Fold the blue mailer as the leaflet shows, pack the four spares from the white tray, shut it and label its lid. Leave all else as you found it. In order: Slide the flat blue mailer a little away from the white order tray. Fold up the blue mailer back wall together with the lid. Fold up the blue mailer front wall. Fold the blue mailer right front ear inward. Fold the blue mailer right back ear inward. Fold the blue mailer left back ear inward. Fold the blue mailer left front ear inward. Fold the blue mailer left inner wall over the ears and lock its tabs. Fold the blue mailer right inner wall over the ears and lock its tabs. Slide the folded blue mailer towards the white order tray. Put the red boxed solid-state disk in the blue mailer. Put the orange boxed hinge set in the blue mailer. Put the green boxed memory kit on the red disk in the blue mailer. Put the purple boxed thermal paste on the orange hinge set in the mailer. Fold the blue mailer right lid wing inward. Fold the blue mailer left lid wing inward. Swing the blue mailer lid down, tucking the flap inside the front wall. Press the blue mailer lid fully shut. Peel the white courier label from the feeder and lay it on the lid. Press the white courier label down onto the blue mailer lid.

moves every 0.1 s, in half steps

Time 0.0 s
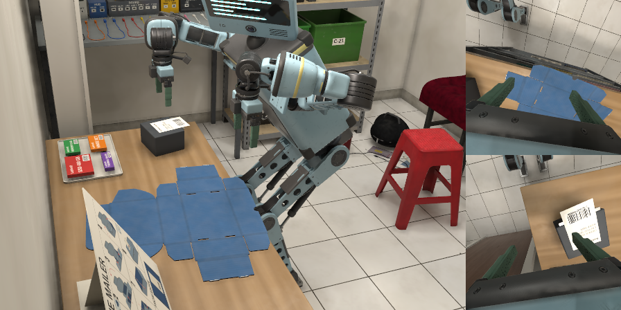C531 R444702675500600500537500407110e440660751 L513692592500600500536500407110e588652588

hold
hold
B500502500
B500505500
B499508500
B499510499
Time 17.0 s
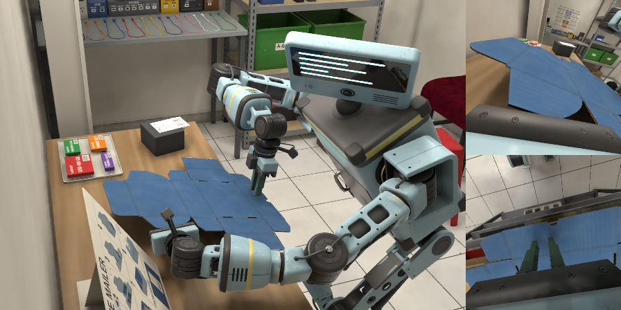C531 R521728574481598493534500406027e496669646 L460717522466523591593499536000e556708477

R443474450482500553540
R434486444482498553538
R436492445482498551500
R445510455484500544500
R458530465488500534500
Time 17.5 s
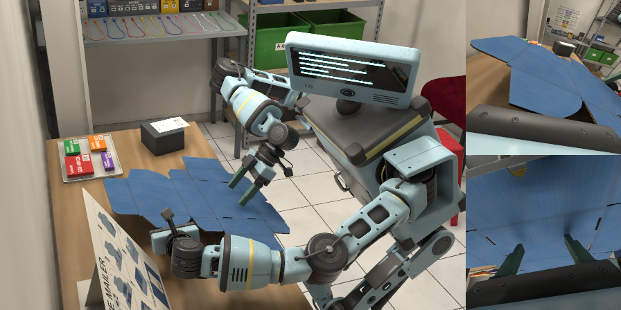C531 R507724561442579479534500406079e498664635 L460717522465523591593499536000e556708477

R478536480493500518500
R493534493
R499536501
R501542501 L500498500
R501536501 L501492501
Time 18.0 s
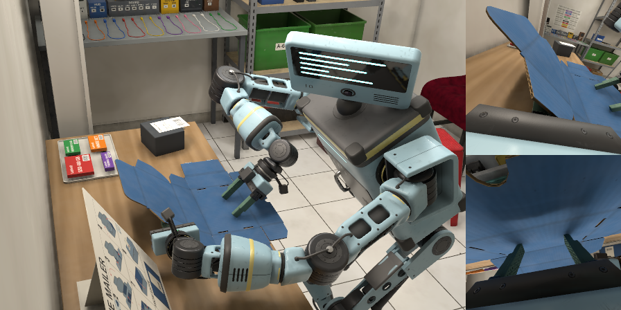C531 R502732557432569475534500406079e498669631 L460717522465523591593499536000e556708477

L507484504
L521466510501500501500
R501528504504500493500 L538448516504502501500
R501528504 L553442521507504502500e543492453
L565446524507504502500
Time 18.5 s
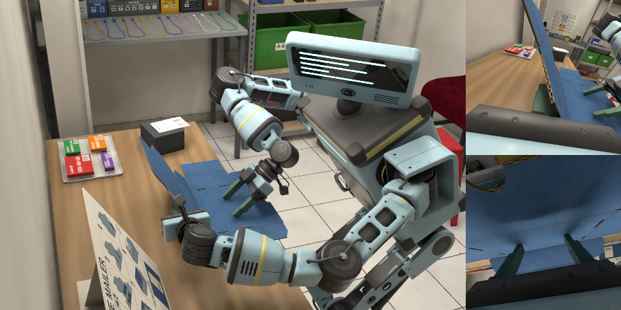C531 R503732557431568475534500406079e498669631 L469707526466520592594499534000e563707469

L575458528504502501500
L582468529
L580482528
L577494528
L572506525e554500470
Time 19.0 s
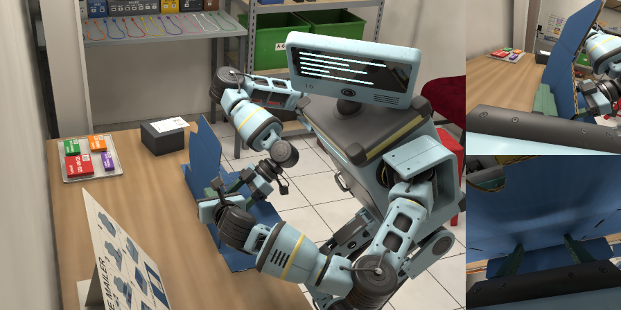C531 R503732557431568475534500406079e498669631 L490700533466518592594499534000e579707458

L566514525e548500475
L558520522e543504481
L551526518e537508486
L538524513e531510489
L524518507e518506493
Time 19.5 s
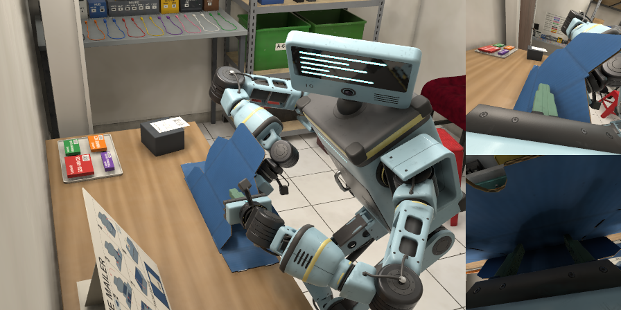C531 R503732557431568475534500406079e498669631 L505705539466518592594499534000e590709453

L497502500e497498500
L472484491
L444476477
L423476464
L416484454
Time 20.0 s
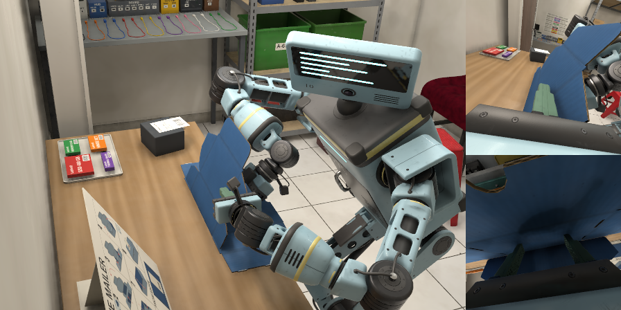C531 R503732557431568475534500406079e498669631 L496701534467518593594499533000e583707455

L419496445
L426510430
L437520421e463492522
L463516447
L488506481
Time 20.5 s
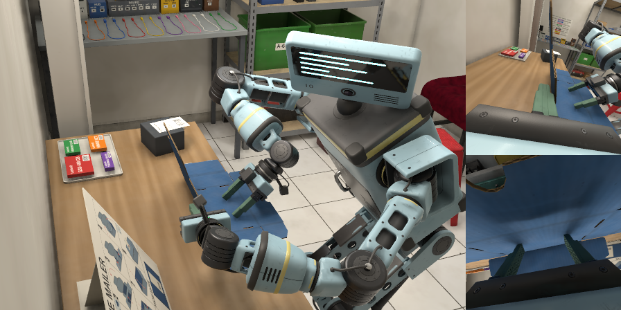C531 R503732557431568475534500406079e498669631 L479702518468518593594499533000e572706462

hold
hold
L496502499
hold
L506500483
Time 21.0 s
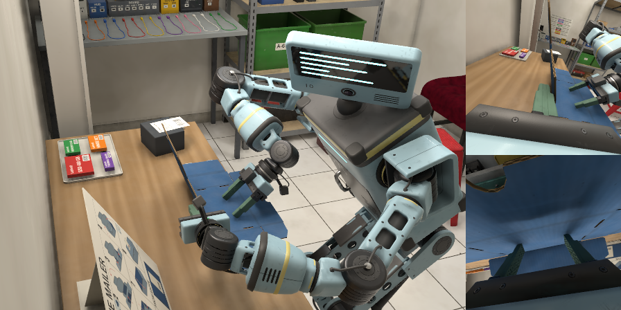C531 R503732557431568475534500406079e498669631 L479702517467518593594499534000e572706462

L519500454
L535504435494506503500
L548508437486514505500
R503516506506500489500 L557512461473526512500
R507492510510502482500 L562518492459538521500
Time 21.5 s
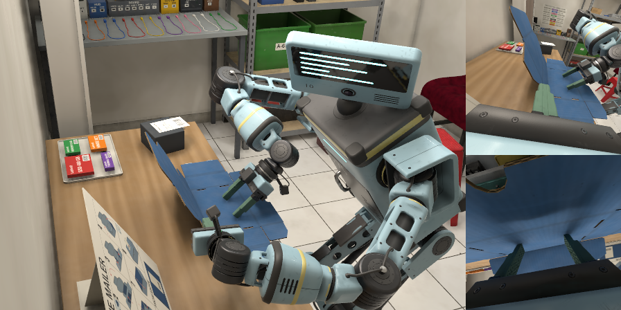C531 R503732557433570476534500406079e498669631 L490704504475527593597508523000e578704457

R524480524516504473460 L568524518449546525540
R554482547520504461460 L572524528446548525540e503462492
R575494563526506452460e498488530 L569524534446548525540
R580500568529506450460e498496524 L562524540446548525540
R581502566526506455460e495504521 L542524552446548525540
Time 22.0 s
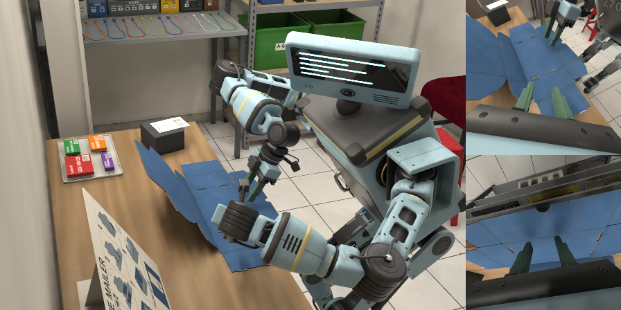C531 R517729570461592495531508405037e498666637 L508710512502567574591530471043e578696456

R581504566522504462462e495508518 L513520565447548526540
R566518559516502473500e494512517 L489516575447548526527
R538544544507502487500 L473512576446548525500
R514558526 L465510573446546525500
R498556513 L464510572447546526500
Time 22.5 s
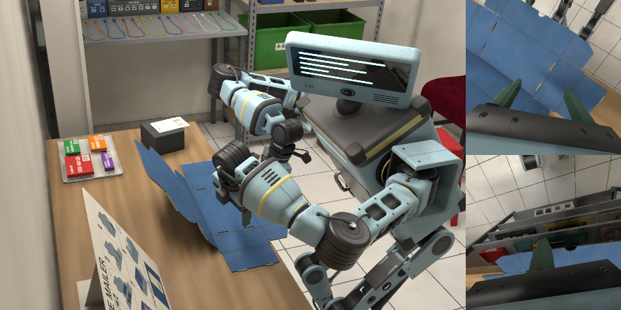C531 R531736583479598506531512406000e496671641 L505715531506596529559520422084e559685470

R496538504 L468516570452544525500
R497516500 L469524569456540521500
L475538555467528515500
R500500500 L485552534486512508500
L493556515e493518510
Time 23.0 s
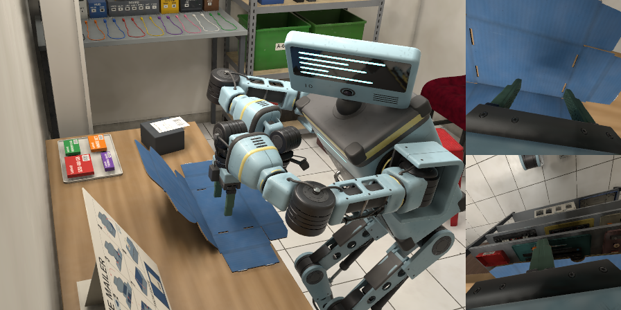C531 R530741584480598506531512406000e495674641 L498724547493600495532498405084e546681488

L499548504e500520497
L500542500e500520497
L500546500
L500538500
L501530499
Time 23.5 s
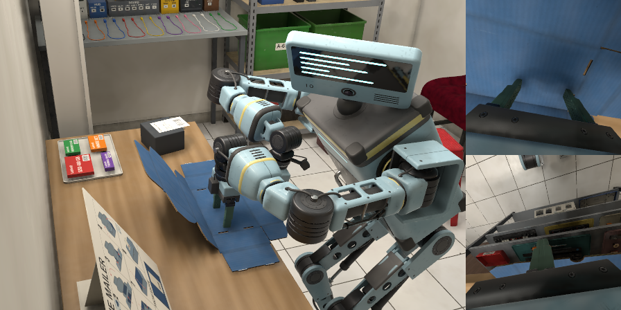C531 R530741584479598506531512406000e495674641 L497733548492600498532500405083e546685487

hold
hold
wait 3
R494500500
hold
hold
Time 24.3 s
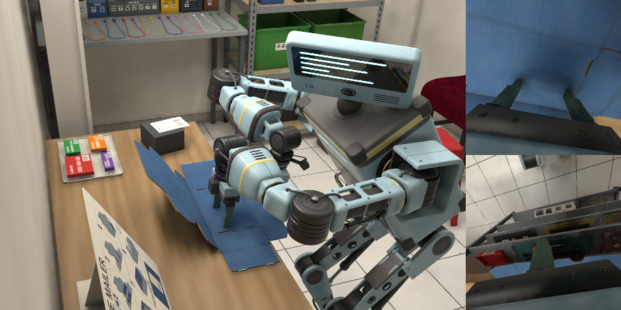C531 R530741584480598506531512406000e495674642 L497733548492600498532501405083e546686487

R496502499
hold
hold
R489500497
R480498494
